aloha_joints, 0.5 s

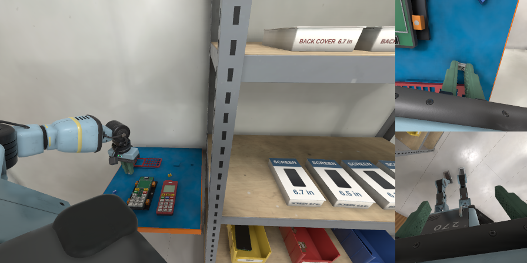R joints 121 31 -52 129 -52 115 -70, 264 -141 357, 0 0 -100, 0 -100 0, 110. L joints 43 91 -43 90 -90 70 27, 359 620 24, -1 1 -100, -46 89 1, 13. Torso joints 458. Base. Head 39 32. Camera 152 57 547, 66 54 -52, 63 -78 0
[0.754, 1.581, -0.759, 1.567, -1.567, 1.221, 0.467, 0.12, 2.109, 0.538, -0.914, 2.255, -0.912, 2.011, -1.217, 1.00, 0.458, 0.000, 0.000, 0.000, 0.681, 0.550]

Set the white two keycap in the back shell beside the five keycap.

[0.836, 1.710, -0.842, 1.905, -1.575, 1.207, 0.807, 0.09, 2.105, 0.538, -0.915, 2.255, -0.915, 2.010, -1.219, 1.00, 0.459, 0.000, 0.000, 0.000, 0.680, 0.550]
